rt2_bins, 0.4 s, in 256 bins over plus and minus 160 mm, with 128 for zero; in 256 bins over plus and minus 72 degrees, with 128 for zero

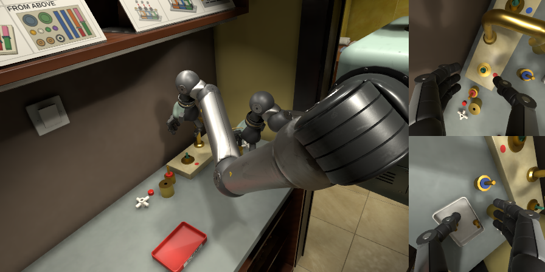R 500 -60 100, 36 2 -93, 89 -30 34, 62, tips 0 -40 145, 23 39 146, 0 40 147, -23 39 146. L 683 44 179, 37 -12 -92, -84 -46 -28, 62, tips 0 40 145, 23 -38 147, 0 -39 147, -23 -39 147. Base. Camera -14 564 664, 64 -57 -51, -70 -71 -9

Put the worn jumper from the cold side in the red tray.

0 93 107 108 159 129 59 129 128 128 128 128 128 128 128 128 128 128 128 128 129 111 144 126 122 129 130 128 128 128 128 128 128 128 128 128 128 128 128 128 128 128
